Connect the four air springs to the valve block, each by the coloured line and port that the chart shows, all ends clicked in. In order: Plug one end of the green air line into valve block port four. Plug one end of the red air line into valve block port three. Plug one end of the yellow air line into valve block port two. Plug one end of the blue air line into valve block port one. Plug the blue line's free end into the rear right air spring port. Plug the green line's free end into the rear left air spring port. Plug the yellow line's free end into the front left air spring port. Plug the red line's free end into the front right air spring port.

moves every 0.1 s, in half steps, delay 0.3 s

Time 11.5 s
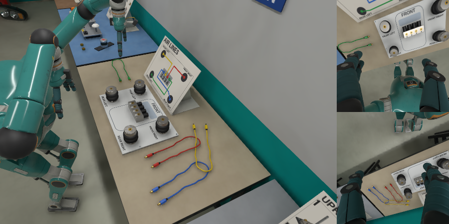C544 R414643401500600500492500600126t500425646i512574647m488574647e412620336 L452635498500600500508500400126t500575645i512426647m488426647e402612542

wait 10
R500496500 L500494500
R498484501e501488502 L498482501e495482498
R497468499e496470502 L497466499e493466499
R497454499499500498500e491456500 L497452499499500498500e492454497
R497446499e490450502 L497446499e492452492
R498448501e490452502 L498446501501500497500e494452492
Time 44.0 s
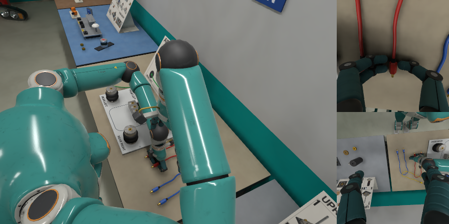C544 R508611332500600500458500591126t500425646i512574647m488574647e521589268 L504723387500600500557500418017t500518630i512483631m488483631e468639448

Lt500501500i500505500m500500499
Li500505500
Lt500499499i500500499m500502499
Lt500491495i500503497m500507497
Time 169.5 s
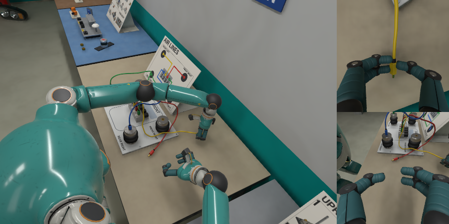C544 R516681365452557566581500559030t500476630i512523630m488523630e530654254 L554714427490599501512500599007t500514629i512491630m488489630e486654435

L500478500499500498500t500485491m500513493
L500450500498498496500i500513493
L500426500493492490500t500485490
L498414501489488485500
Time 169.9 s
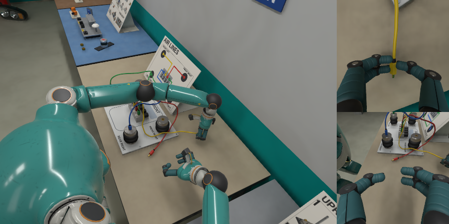C544 R516681365452557566581500559030t500476630i512523630m488523630e530654254 L554714427490599501512500599006t500514629i512492630m488489630e485653435

L497408503484480479500t500483489i500514492m500514492
L496408502477474473500i500514491m500515492
L495416504470468472500
L495424504466464473500
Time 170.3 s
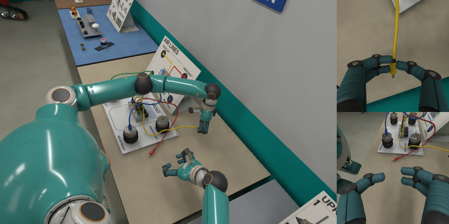C544 R516681365452557566581500559030t500476630i512523630m488523630e530654254 L554697427499600495505505600006t500514629i512492631m488489630e480646445

L497432503464462477500
L497436503458460479500
L495442504455458483500
L493446510452458486500
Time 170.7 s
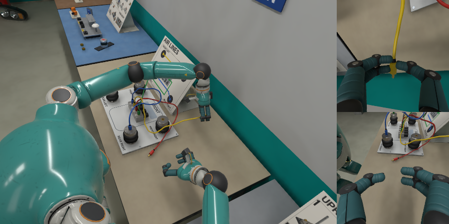C544 R516681365452557566581500559030t500476630i512523630m488523630e530654254 L554680427523595477484527595006t500514629i512492630m488489631e469644460

L482452530449458489500
L470460555449460494500
L456468578452464495500
L447474593457466497500
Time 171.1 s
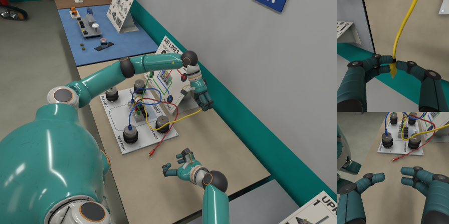C544 R516681365452557566581500559030t500476630i512523630m488523630e530654254 L553667429544579458462559572006t500514629i512492630m488489631e457648470

L442480602461470500500
L441484605463474501500
L439488605465478500500
L437490604466478502500
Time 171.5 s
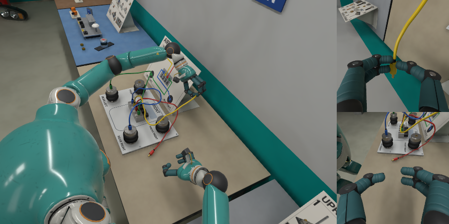C544 R516681365452557566581500559030t500476630i512523630m488523630e530654254 L543659446560562448449579535006t500514629i512492630m488489631e436652479

L437494604466478502500
L437498604464478503500
L436502602464478503500
L433506601462478504500
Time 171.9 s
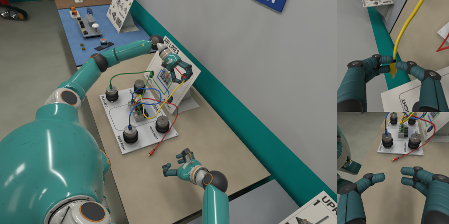C544 R516681365452557566581500559030t500476630i512523630m488523630e530654254 L530656469569548445445584504006t500514629i512492630m488489631e419652483

L432510598462478504500
L431512596460478504500
L428514595458478503500
L427518591458478503500
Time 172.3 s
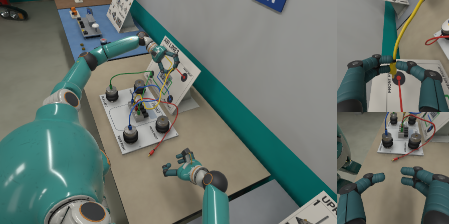C544 R516681365452557566581500559030t500476630i512523630m488523630e530654254 L516657491577534446446579472006t500514629i512492630m488489631e408653484

L423524584453476503500
L420528577451476502500
L415534566446476502500
L417538550443478503500
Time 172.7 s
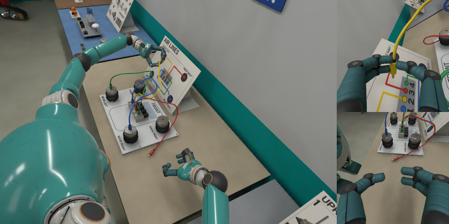C544 R516681365452557566581500559030t500476630i512523630m488523630e530654254 L500659512585519452452564440006t500514629i512492630m488489631e401655483

L420546522443482505500e432524484
L428554495449486507500
L447560469459492507500
L466564452470498507500
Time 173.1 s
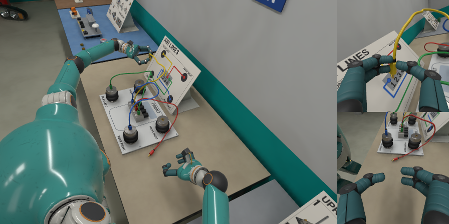C544 R516681365452557566581500559030t500476630i512523630m488523630e530654254 L482667525593503463464532413006t500514629i512492630m488489631e389660481

L485570450483500505500
L498568455491500504500
L505548467
L507526482
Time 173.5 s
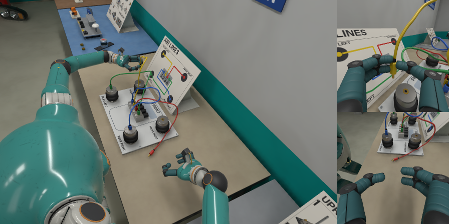C544 R516681365452557566581500559030t500476630i512523630m488523630e530654254 L472680518594498467467505406006t500514629i512492630m488489631e376663476

L505510491
hold
L500500500
L500500500
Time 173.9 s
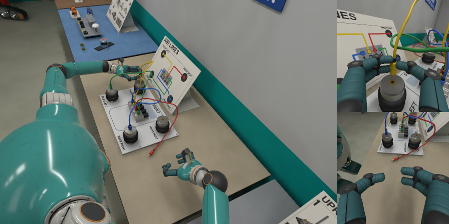C544 R516681365452557566581500559030t500476630i512523630m488523630e530654254 L473689512595498467468502405006t500514629i512492630m488489631e374666475

hold
hold
hold
L497500503498500495500
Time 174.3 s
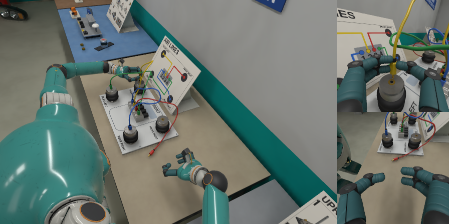C544 R516681365452557566581500559030t500476630i512523630m488523630e530654254 L473689512594499467467503406006t500514629i512492630m488489631e374666475

L493500505493500490500
L492502508492500486500
L493504505493500488500
L497506503497500493500
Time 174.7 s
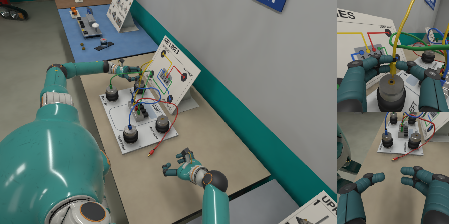C544 R516681365452557566581500559030t500476630i512523630m488523630e530654254 L472689512594496467467502406006t500514629i512492630m488489631e374668474

L498508501498500496500
L500508500
L500510500
L500512500
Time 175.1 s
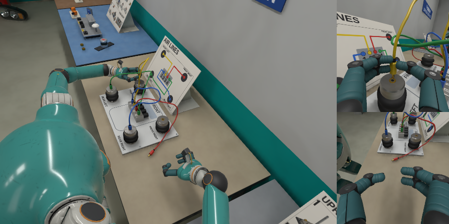C544 R516681365452557566581500559030t500476630i512523630m488523630e530654254 L471689513594488467467501405006t500514629i512492630m488489631e376673474

L500516500
hold
hold
hold
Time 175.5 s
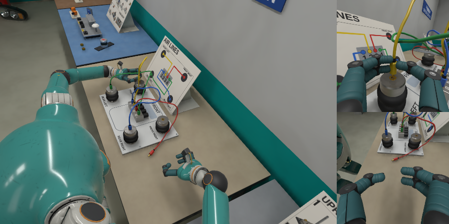C544 R516681365452557566581500559030t500476630i512523630m488523630e530654254 L471692513594487468467501405006t500514629i512492630m488489631e377675474

L500510500
L500514500
L500516500
L500514500
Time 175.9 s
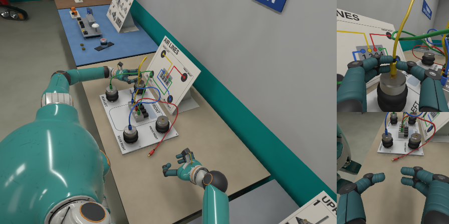C544 R516681365452557566581500559030t500476630i512523630m488523630e530654254 L472692513594487468467501405006t500514629i512492630m488489631e377675474

L498514501
hold
hold
L498516501
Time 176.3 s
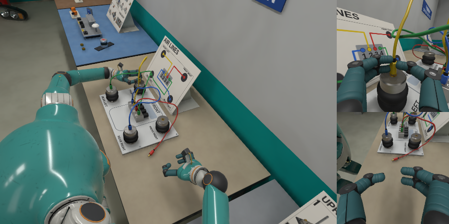C544 R516681365452557566581500559030t500476630i512523630m488523630e530654254 L472693513594487467467501406006t500514629i512492630m488489631e378676474

L500520500
L500522500
hold
L498520501
hold
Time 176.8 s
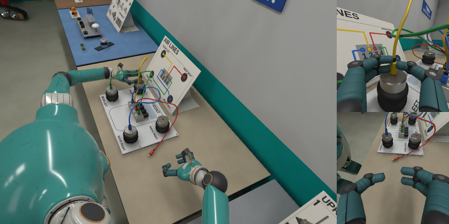C544 R516681365452557566581500559030t500476630i512523630m488523630e530654254 L472694513594487467467501406006t500514629i512492630m488489631e378676474

hold
hold
L498516501
L500520500
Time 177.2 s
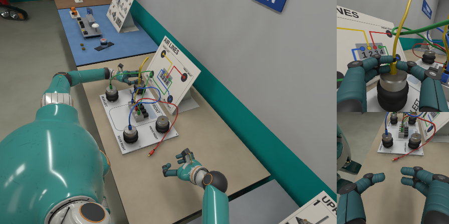C544 R516681365452557566581500559030t500476630i512523630m488523630e530654254 L472695513594487467467501406006t500514629i512492630m488489631e378677474

hold
hold
hold
L498520501
L498518501
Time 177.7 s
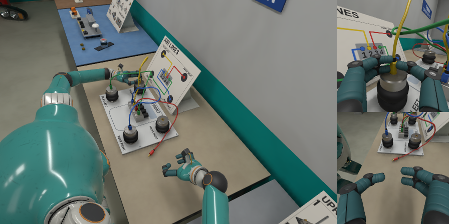C544 R516681365452557566581500559030t500476630i512523630m488523630e530654254 L472695513594487467467502406006t500514629i512492630m488489631e378677474

L500508500
L500500500
L500498500
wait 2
Li500513492
